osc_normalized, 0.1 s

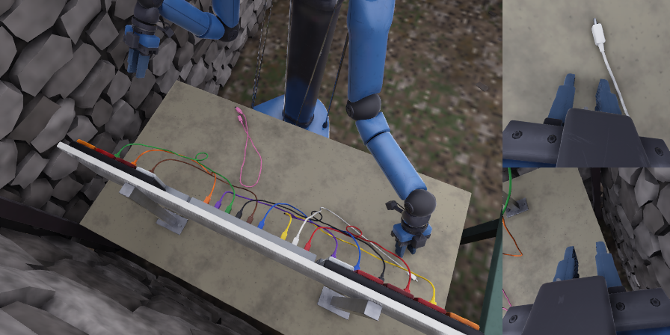R 465 -300 296, 67 0 -74, 0 -100 0, 26. L 395 678 29, 31 35 -88, 78 -63 2, 31. Base. Camera 743 393 1042, -27 -26 -93, -59 81 -5

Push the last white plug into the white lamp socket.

[0.000, 0.000, 0.000, 0.000, 0.000, 0.000, 0.44, 0.065, 0.040, 0.002, 0.022, 0.005, 0.041, 0.35, 0.000, 0.000, 0.000]
